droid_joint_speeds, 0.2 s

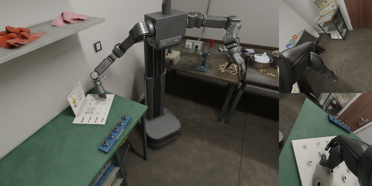R joints -50 18 59 69 98 -65 -98, -1 -562 32, 0 0 -100, 100 9 0, 7, tips 15 25 91, 15 54 92, 5 36 63, -8 34 56, -18 33 49. L joints 80 60 -87 118 50 -69 64, 523 221 316, 0 0 -100, -100 0 0, 81, tips 13 10 103, 18 -89 104, 3 -90 105, -11 -90 102, -24 -88 86. Torso joints 930. Base. Camera 1047 -675 880, -71 30 -64, 44 90 -6

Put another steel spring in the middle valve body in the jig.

[0.10, 0.06, -0.04, -0.22, 0.00, -0.03, -0.18, 0.91, 0.000, 0.000, 0.000, 0.000, 0.000, 0.000, 0.000, 0.000, 0.000, 0.000, 0.000, 0.000, 0.000, 0.000, 0.000, 0.00, 0.00, 0.00, 0.00, 0.00, 0.00, 0.00, 0.00, 0.000, 0.000, 0.000, 0.000, 0.000, 0.000, 0.000, 0.000, 0.000, 0.000, 0.000, 0.000, 0.000, 0.000, 0.000, 0.000, 0.000, 0.000, 0.00]
